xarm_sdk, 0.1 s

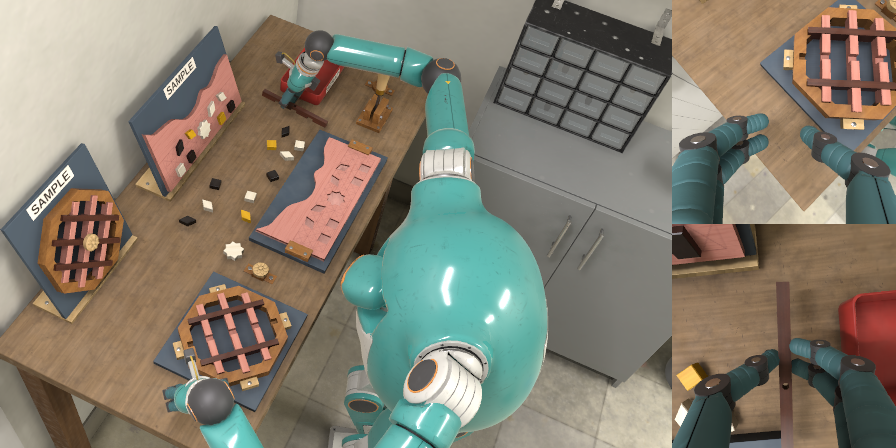R 365 -659 53, 28 -12 -95, -39 -92 0, 8, tips 0 -12 145, 12 13 146, -12 12 147. L 454 204 122, 22 -44 -87, -91 -42 -1, 30, tips 0 25 146, 12 -23 146, -12 -23 146. Base. Camera 311 788 1462, -6 -60 -80, -99 -7 12
right.set_servo_cartesian([364.9, -659.3, 53.3, 179.8, -17.9, -22.9])
right.set_gripper_position(51)
right.move_thumb(0.0, -11.9, 145.4)
right.move_index(11.5, 13.3, 145.8)
right.move_middle(-11.5, 12.4, 146.8)
left.set_servo_cartesian([453.7, 203.9, 122.0, -179.2, -29.5, -65.4])
left.set_gripper_position(203)
left.move_thumb(0.0, 24.6, 145.9)
left.move_index(11.5, -22.6, 146.1)
left.move_middle(-11.5, -22.6, 146.5)
base.move(0.0, 0.0, 0.0)

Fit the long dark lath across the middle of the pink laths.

right.set_servo_cartesian([368.9, -617.4, 75.8, 179.7, -17.9, -20.0])
right.set_gripper_position(0)
right.move_thumb(0.0, -3.0, 141.6)
right.move_index(11.5, 8.0, 143.7)
right.move_middle(-11.5, 4.6, 143.9)
left.set_servo_cartesian([453.5, 204.2, 122.1, -179.2, -29.5, -65.4])
left.set_gripper_position(204)
left.move_thumb(0.0, 24.7, 145.8)
left.move_index(11.5, -22.7, 146.0)
left.move_middle(-11.5, -22.8, 146.5)
base.move(0.0, 0.1, 0.0)
